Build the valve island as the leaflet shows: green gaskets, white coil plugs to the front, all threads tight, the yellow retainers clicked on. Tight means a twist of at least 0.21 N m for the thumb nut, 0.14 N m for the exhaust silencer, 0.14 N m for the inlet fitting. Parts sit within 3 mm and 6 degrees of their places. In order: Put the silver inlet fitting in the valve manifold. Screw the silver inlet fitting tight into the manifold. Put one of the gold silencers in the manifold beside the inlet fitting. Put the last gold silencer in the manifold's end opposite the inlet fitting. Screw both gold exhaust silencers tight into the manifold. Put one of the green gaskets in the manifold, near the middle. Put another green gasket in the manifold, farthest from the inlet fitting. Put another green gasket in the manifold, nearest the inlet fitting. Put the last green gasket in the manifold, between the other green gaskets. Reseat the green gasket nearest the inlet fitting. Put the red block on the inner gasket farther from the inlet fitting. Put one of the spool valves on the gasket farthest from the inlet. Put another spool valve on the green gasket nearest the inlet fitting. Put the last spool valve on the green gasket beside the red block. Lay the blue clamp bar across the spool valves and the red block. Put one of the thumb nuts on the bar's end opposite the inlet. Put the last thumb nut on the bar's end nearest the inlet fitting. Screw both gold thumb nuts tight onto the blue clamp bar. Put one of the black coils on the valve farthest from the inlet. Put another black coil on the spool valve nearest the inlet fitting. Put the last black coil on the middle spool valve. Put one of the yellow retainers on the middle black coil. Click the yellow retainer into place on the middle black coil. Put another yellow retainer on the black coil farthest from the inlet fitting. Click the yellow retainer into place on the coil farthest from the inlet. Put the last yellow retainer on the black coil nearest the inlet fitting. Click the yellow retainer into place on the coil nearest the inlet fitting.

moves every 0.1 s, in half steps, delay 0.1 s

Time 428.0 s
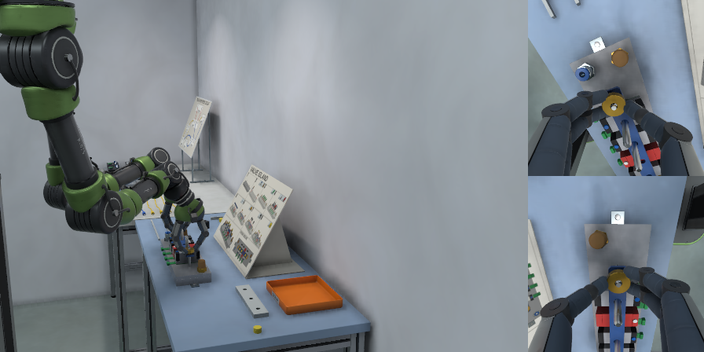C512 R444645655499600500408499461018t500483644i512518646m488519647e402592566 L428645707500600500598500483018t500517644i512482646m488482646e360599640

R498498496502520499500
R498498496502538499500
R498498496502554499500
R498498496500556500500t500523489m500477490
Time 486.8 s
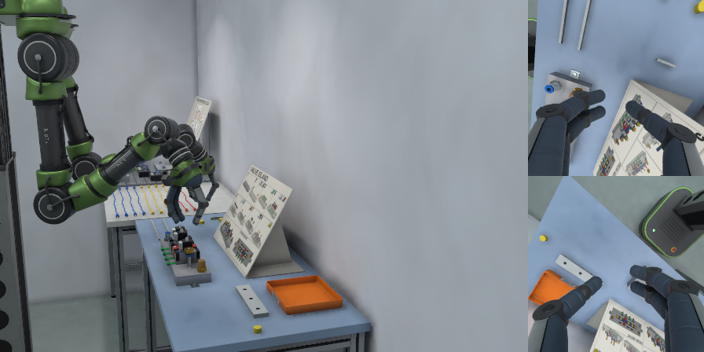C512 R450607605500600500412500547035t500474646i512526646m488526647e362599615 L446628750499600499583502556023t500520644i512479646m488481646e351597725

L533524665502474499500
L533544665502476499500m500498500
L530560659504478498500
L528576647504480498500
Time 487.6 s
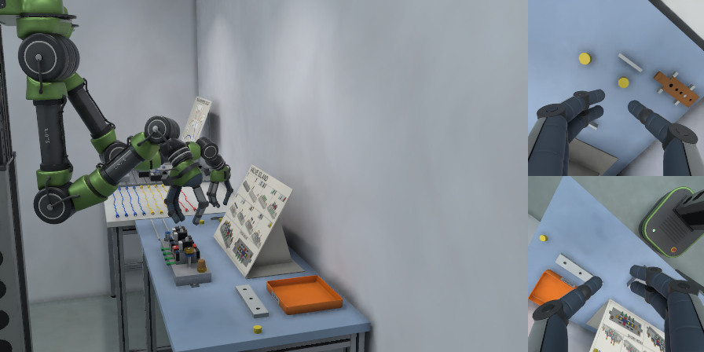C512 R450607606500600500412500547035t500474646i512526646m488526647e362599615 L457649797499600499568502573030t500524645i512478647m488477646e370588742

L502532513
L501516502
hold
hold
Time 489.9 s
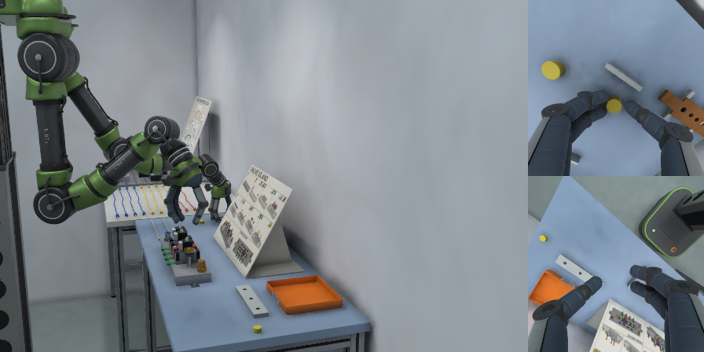C512 R450607605500600500412500547035t500474646i512526646m488526647e362599615 L457663799500600500568499573018t500518645i512483646m488483646e372586744

Lt500496500i500504500m500504500
Lt500496500i500504500m500504500
Lt500498500i500504500m500504500
Lt500498499i500501499m500501499
Lt500492497i500505498m500505498
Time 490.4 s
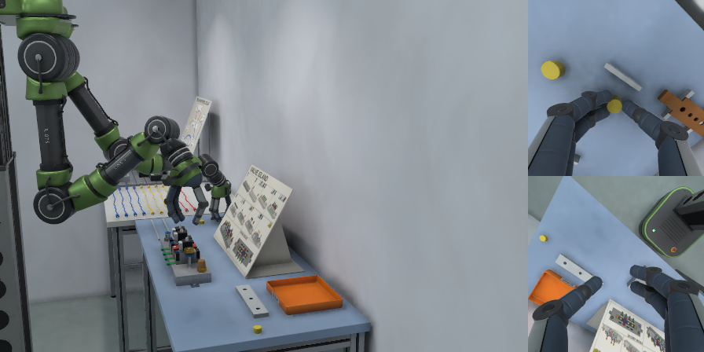C512 R450607605500600500412500547035t500474646i512526646m488526647e362599615 L457663799501600501568499573013t500516646i512486647m488486647e372586744

Lt500487494i500509496m500509496
L499494498t500486494i500511496m500510496
L499486498m500511496
L499466498
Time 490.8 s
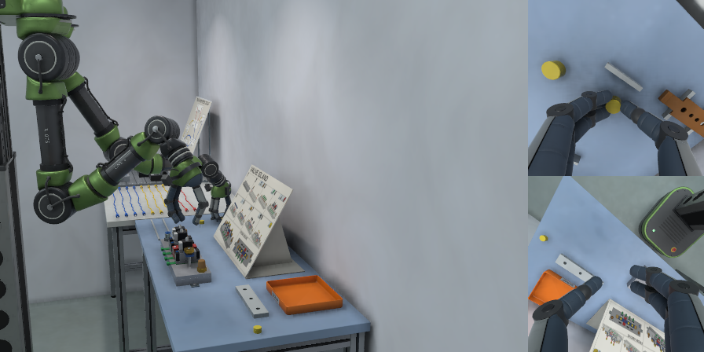C512 R450607606500600500412500547035t500474646i512526646m488526647e362599615 L457662799500600500568499574009t500513644i512487646m488486646e371586744

L497444495
L496422482500502500500
L490404462500504500500
L486396431500508500500
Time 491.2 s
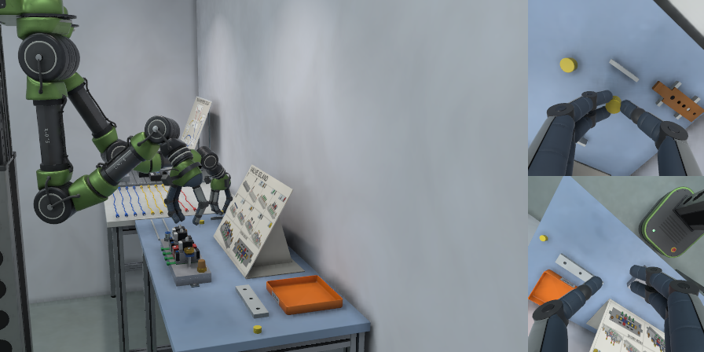C512 R450607606500600500412500547035t500474646i512526646m488526647e362599615 L456651797501600501568499573009t500513644i512487646m488486646e368589741

L480394402500510500500
L476402376498514501500
L472416358498518501500
L469438348498522501500
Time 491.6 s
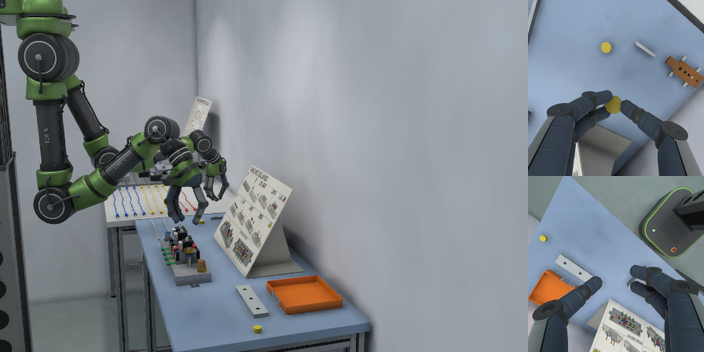C512 R450607605500600500412500547035t500474646i512526646m488526647e362599615 L452634778501600501574498567009t500513644i512487646m488486646e360593733

L469462343499524503500
L470480341499524503500
L470492341498522501500
L470498341498522501500
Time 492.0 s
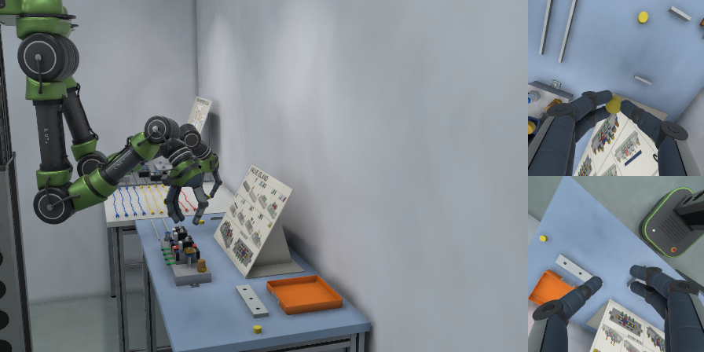C512 R450607605500600500412500547035t500474646i512526646m488526647e362599615 L447628750501600501582499557009t500513644i512487646m488487646e350597724

L470502341498522501500
L470502341498522501500
L469502339498520501500
L470502341498520501500
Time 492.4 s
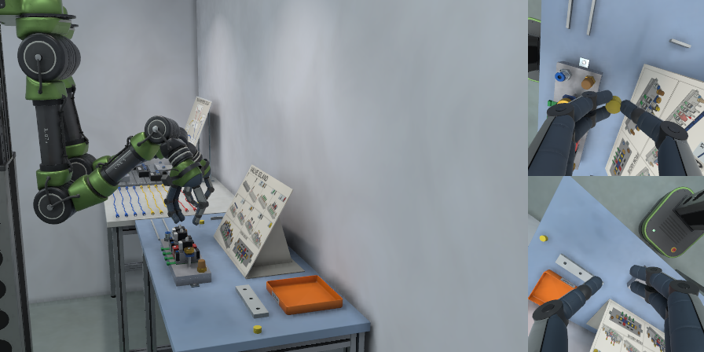C512 R450607605500600500412500547035t500474646i512526646m488526647e362599615 L441629723501600501589499545009t500513644i512487646m488487646e343598720

L471500343498520501500
L472502353498520501500
L475504369498518501500
L480512396498514501500
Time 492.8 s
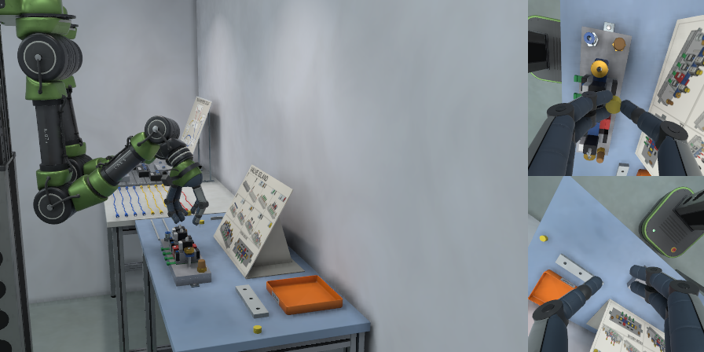C512 R450607605500600500412500547035t500474646i512526646m488526647e362599615 L436629697501600501594499535009t500513644i512487646m488487646e341598717

L485522425498510501500
L491526455
L496524478
L498516492499502498500
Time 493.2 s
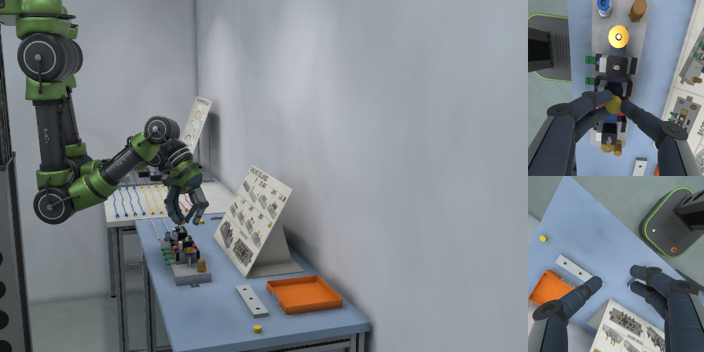C512 R450607605500600500412500547035t500474646i512526646m488526647e362599615 L434633687500600501595500531009t500513644i512487646m488487646e341598716

L497510499
hold
Lt500489496i500511496m500511496
hold
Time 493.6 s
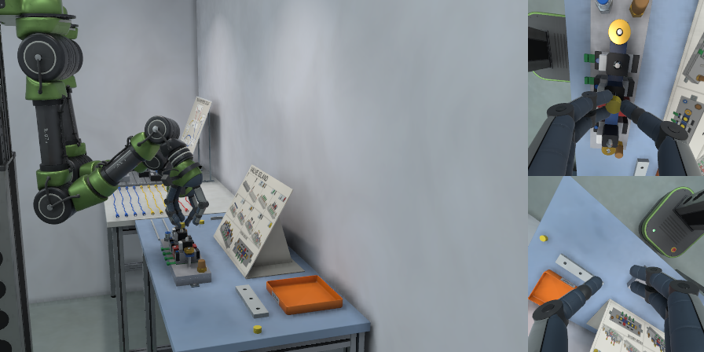C512 R450607605500600500412500547035t500474646i512526646m488526647e362599615 L434634687501600501595499530009t500513644i512487646m488487646e341598716

hold
L499500503499500503500
L498500505496500506500
L498502505496498509500
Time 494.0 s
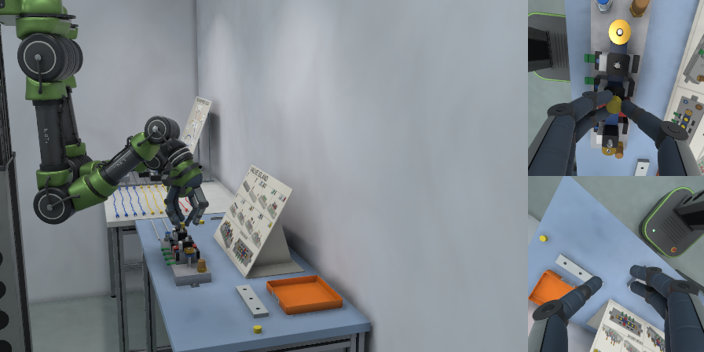C512 R450607605500600500412500547035t500474646i512526646m488526647e362599615 L434634687499600500595501530009t500514644i512487646m488487646e341598716

L497504504
L498506501
L498508501
L498508501
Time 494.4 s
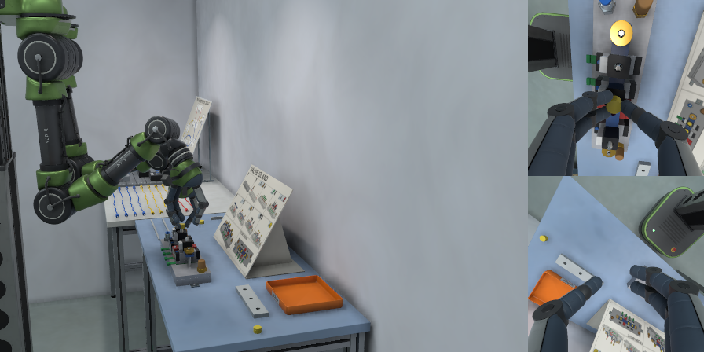C512 R450607605500600500412500547035t500474646i512526646m488526647e362599615 L434635687496600499595504531009t500514644i512487646m488487646e342598716

L498508501
L498508501
L498508501
hold
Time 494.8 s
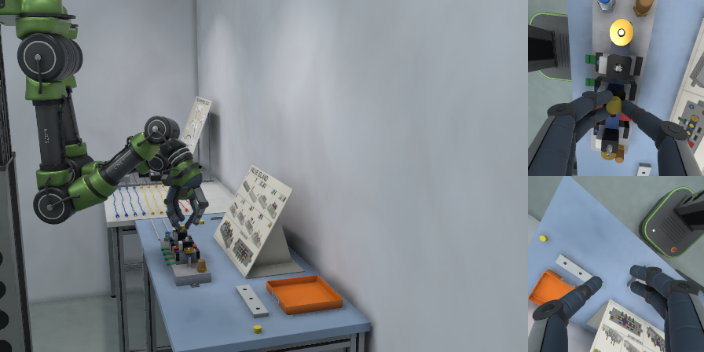C512 R450607605500600500412500547035t500474646i512526646m488526647e362599615 L434637687496600499595504531009t500514644i512487646m488487646e342598716

L498504501
L498500501
hold
hold
Lt500494498i500506498m500505498
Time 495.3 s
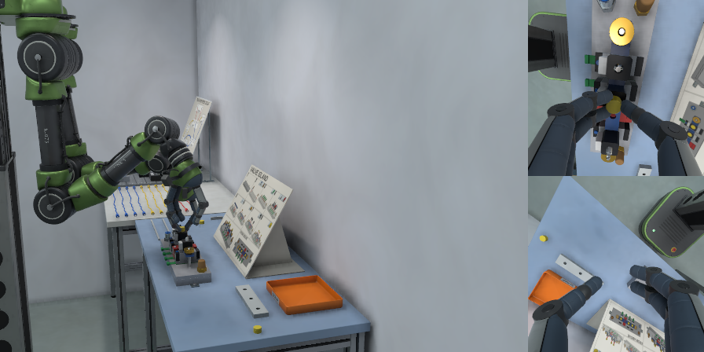C512 R450607605500600500412500547035t500474646i512526646m488526647e362599615 L434638687496600499595504531009t500513644i512487646m488487646e342598716

L501496502t500499500i500501500m500501500
L500490500501498497500t500501500i500499500m500499500
L497484499503498492500t500503500i500497500m500498500
L496478500t500504499i500497499m500497499
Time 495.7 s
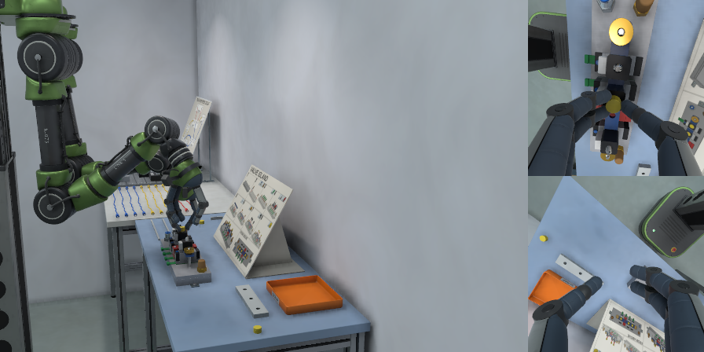C512 R450607605500600500412500547035t500474646i512526646m488526647e362599615 L434636687498600499595502531013t500515645i512485647m488485646e341598716

L497478499t500509500i500491500m500492500
L505482502t500516500i500483500m500483500
L516488501t500517501i500483501m500483501
L529494499i500488500
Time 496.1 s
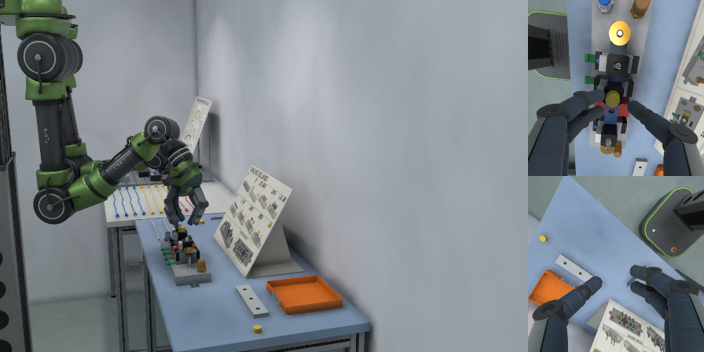C512 R450607605500600500412500547035t500474646i512526646m488526647e362599615 L435633687500600500595500532041t500529645i512471647m488471646e342598716

L538498499i500494500m500494500
L536500500
L529500499
L516500501t500501500
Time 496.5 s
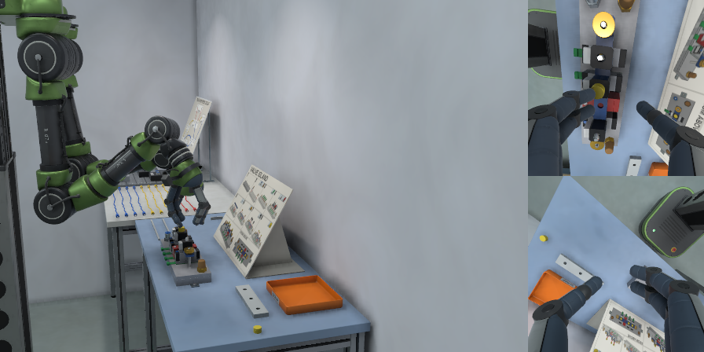C512 R450607605500600500412500547035t500474646i512526646m488526647e362599615 L442633687500600500595500531053t500535645i512466647m488466647e347597714

hold
hold
hold
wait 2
L497504499500502500500
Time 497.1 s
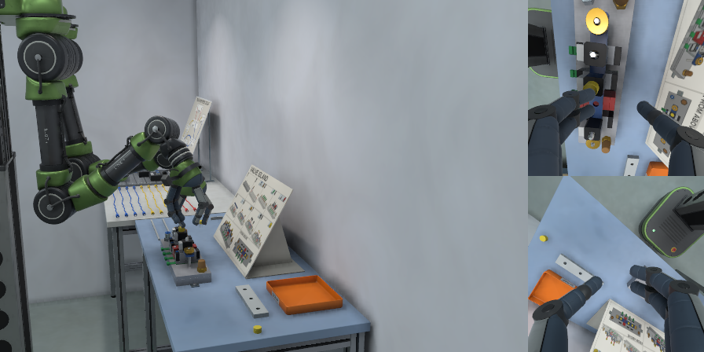C512 R450607605500600500412500547035t500474646i512526646m488526647e362599615 L443633687500600500595500532053t500536645i512465647m488465647e348597714

L497508499
L497512499
L497512499
L497516499
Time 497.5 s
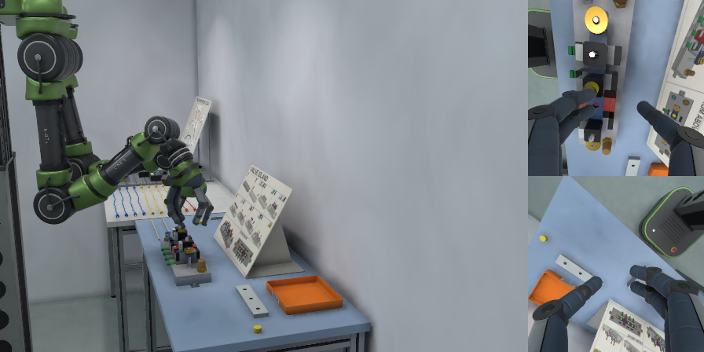C512 R450607605500600500412500547035t500474646i512526646m488526647e362599615 L443634687500600500595500531053t500536645i512466646m488465647e348597714

L498518501
L498518501
Li500498502
L498508501
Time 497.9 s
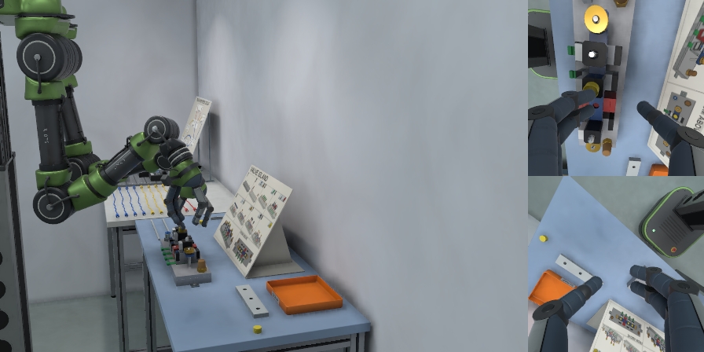C512 R450607605500600500412500547035t500474646i512526646m488526647e362599615 L443635686499600500595501531053t500536645i512466645m488465647e349597713

L498500501i500497503
L498492501
L496488500
L496490500i500498502
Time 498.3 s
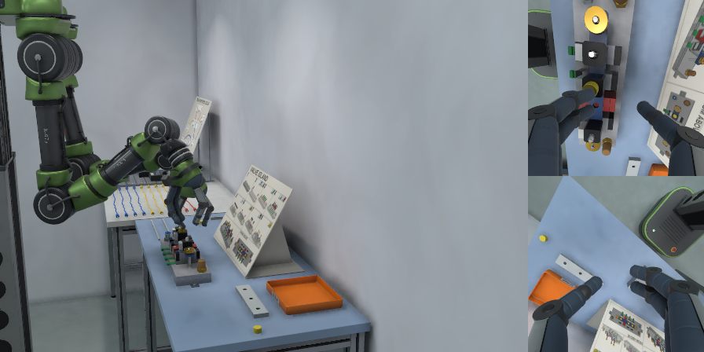C512 R450607605500600500412500547035t500474646i512526646m488526647e363599615 L443634687499600500595501531054t500536645i512464647m488465647e349597713

Li500500501
Li500501499
Li500502498
hold
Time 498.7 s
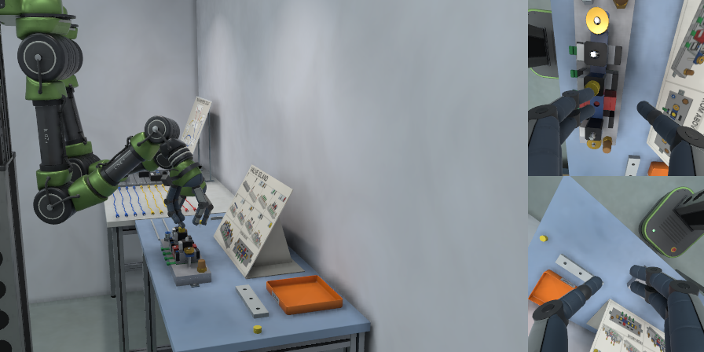C512 R450607605500600500412500547035t500474646i512526646m488526647e362599615 L443633687500600500595500531053t500536645i512465646m488465647e348597714

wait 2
L489498501t500492500i500508500m500508500
L480498501t500488500i500512500m500512500
L467500501t500488500i500512500m500512500
L459500503t500497500i500502500m500502500
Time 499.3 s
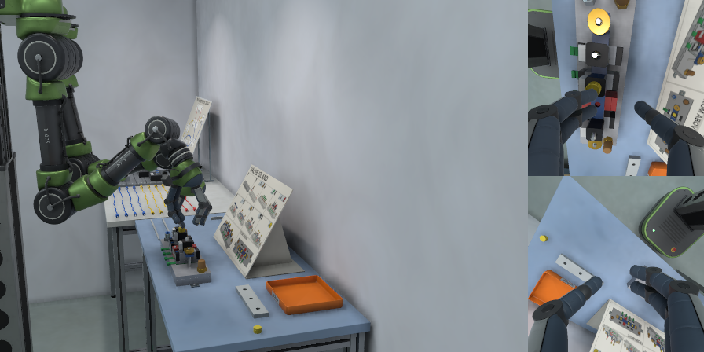C512 R450607605500600500412500547035t500474646i512526646m488526647e362599615 L441634687500600500595500531038t500528645i512473646m488473647e346597714

L459500503502500499500t500493498i500505499m500506499
L468500503t500498500i500501500m500502500
L480506501t500492498i500506499m500507499
L489514501t500501501i500501501m500500501
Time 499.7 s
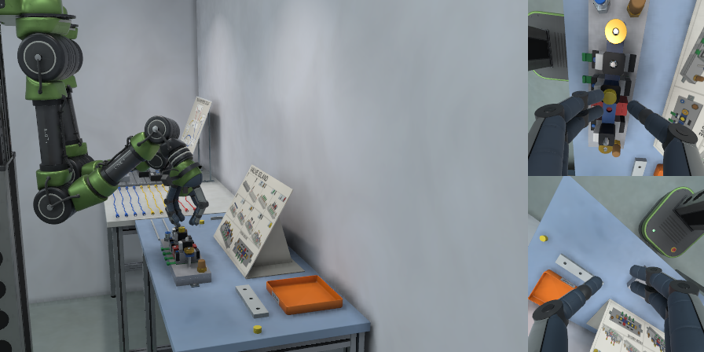C512 R450607605500600500412500547035t500474646i512526646m488526647e362599615 L435634687500600501595500531027t500522645i512477646m488478646e341598716

L496518500
L498518501m500498500
L498514501m500499500
hold
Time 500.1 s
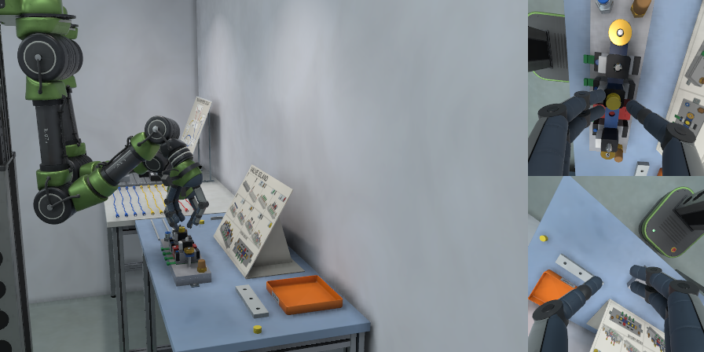C512 R450607605500600500412500547035t500474646i512526646m488526647e363599615 L434637687500600501595500531027t500522645i512478647m488479647e340598716

L498504501
hold
hold
hold
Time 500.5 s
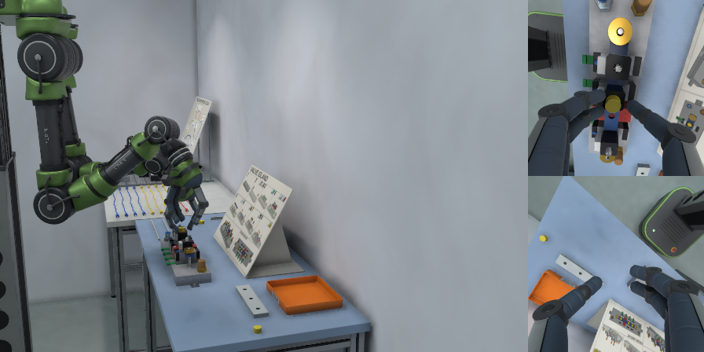C512 R450607605500600500412500547035t500474646i512526646m488526647e362599615 L434638687500600501595500531027t500523645i512478647m488478647e340598716

Lt500496500i500505500m500504500
L496500500497498499500t500495500i500506500m500505500
Lt500495500i500506500m500505500
Lt500495500i500506500m500505500
L498498501t500495500i500506500m500505500
